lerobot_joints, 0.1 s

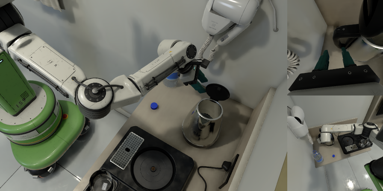R joints 9 75 -89 84 -139 66 66, 892 359 177, 60 25 -76, 30 -95 -8, 42. Torso joints 489. Camera 994 -249 936, -30 47 -83, 84 54 0
{"j1.pos": 9.1, "j2.pos": 74.8, "j3.pos": -88.5, "j4.pos": 84.3, "j5.pos": -139.4, "j6.pos": 66.5, "j7.pos": 66.3, "grip.pos": 45, "t1.pos": 489.5}

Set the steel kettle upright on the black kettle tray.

{"j1.pos": 5.6, "j2.pos": 74.6, "j3.pos": -88.7, "j4.pos": 84.4, "j5.pos": -147.0, "j6.pos": 73.5, "j7.pos": 76.8, "grip.pos": 45, "t1.pos": 489.5}
